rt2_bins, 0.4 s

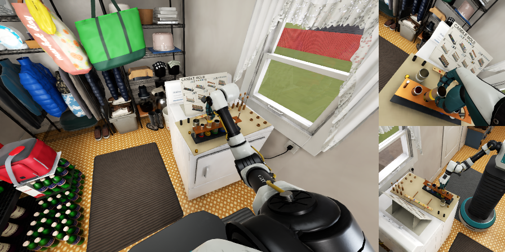R 525 -385 1103, 0 -1 -100, 98 -19 0, 24, tips 14 28 124, 24 67 125, 6 66 124, -10 42 56, -22 42 51. Base. Head -26 43. Camera 49 -10 1555, 66 -33 -67, -44 -90 1

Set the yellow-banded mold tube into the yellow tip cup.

0 128 127 110 133 129 130 231 128 128 128 128 128 128 128 128 128 128 128 128 128 128 128 128 128 128 128 128
